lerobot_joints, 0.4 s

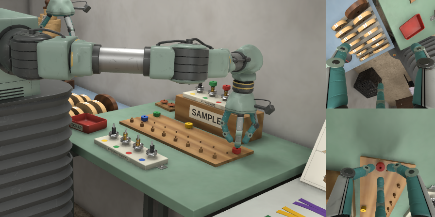R joints 92 50 -99 66 -116 100 6, 576 -428 53, -1 0 -100, -94 35 1, 33, tips 0 -25 146, 22 12 146, -21 12 146. L joints 121 51 -95 120 -104 119 -60, 381 231 261, 0 0 -100, 0 -100 0, 142, tips 0 82 147, 71 -41 147, -71 -41 147. Torso joints 297. Base. Camera -493 -1268 559, 64 70 -30, 75 -66 4
{"right_j1.pos": 91.5, "right_j2.pos": 49.6, "right_j3.pos": -99.2, "right_j4.pos": 66.0, "right_j5.pos": -116.4, "right_j6.pos": 100.0, "right_j7.pos": 5.6, "right_grip.pos": 24, "right_thumb_x.pos": 0.0, "right_thumb_y.pos": -24.8, "right_thumb_z.pos": 146.3, "right_index_x.pos": 21.9, "right_index_y.pos": 12.4, "right_index_z.pos": 146.1, "right_middle_x.pos": -21.2, "right_middle_y.pos": 11.8, "right_middle_z.pos": 146.2, "left_j1.pos": 121.4, "left_j2.pos": 50.7, "left_j3.pos": -94.9, "left_j4.pos": 120.2, "left_j5.pos": -103.7, "left_j6.pos": 119.5, "left_j7.pos": -60.2, "left_grip.pos": 100, "left_thumb_x.pos": 0.0, "left_thumb_y.pos": 82.0, "left_thumb_z.pos": 146.6, "left_index_x.pos": 71.1, "left_index_y.pos": -41.0, "left_index_z.pos": 146.5, "left_middle_x.pos": -71.1, "left_middle_y.pos": -41.0, "left_middle_z.pos": 146.5, "t1.pos": 296.8, "forward.pos": 0.0, "left.pos": 0.0, "turn_left.pos": 0.0}

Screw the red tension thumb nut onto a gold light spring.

{"right_j1.pos": 90.3, "right_j2.pos": 49.8, "right_j3.pos": -98.8, "right_j4.pos": 66.4, "right_j5.pos": -116.6, "right_j6.pos": 98.5, "right_j7.pos": 6.7, "right_grip.pos": 24, "right_thumb_x.pos": 0.0, "right_thumb_y.pos": -24.5, "right_thumb_z.pos": 146.3, "right_index_x.pos": 21.4, "right_index_y.pos": 11.7, "right_index_z.pos": 146.0, "right_middle_x.pos": -21.2, "right_middle_y.pos": 11.9, "right_middle_z.pos": 146.1, "left_j1.pos": 121.4, "left_j2.pos": 50.6, "left_j3.pos": -94.9, "left_j4.pos": 120.1, "left_j5.pos": -103.7, "left_j6.pos": 119.5, "left_j7.pos": -60.3, "left_grip.pos": 100, "left_thumb_x.pos": 0.0, "left_thumb_y.pos": 82.0, "left_thumb_z.pos": 146.6, "left_index_x.pos": 71.1, "left_index_y.pos": -41.0, "left_index_z.pos": 146.5, "left_middle_x.pos": -71.1, "left_middle_y.pos": -41.0, "left_middle_z.pos": 146.5, "t1.pos": 296.8, "forward.pos": 0.0, "left.pos": 0.0, "turn_left.pos": 0.0}
